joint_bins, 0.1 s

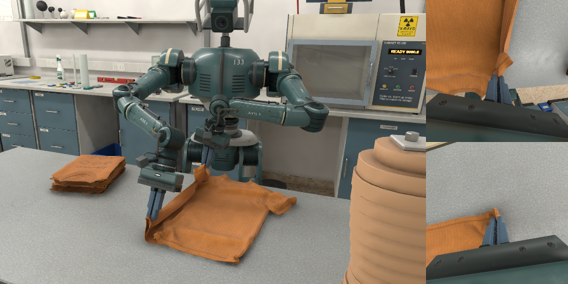R joints 76 16 -93 63 57 -71 69, 637 -125 863, 39 -15 -91, -27 -96 5, 3. L joints 69 20 -81 107 80 -86 65, 350 -22 911, -12 -20 -97, -33 -91 23, 3. Torso joints 412. Base. Camera 1368 119 1302, -95 -11 -29, -12 99 2

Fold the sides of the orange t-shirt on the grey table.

128 123 127 122 126 126 129 0 126 136 129 129 130 130 115 6 128 128 128 128
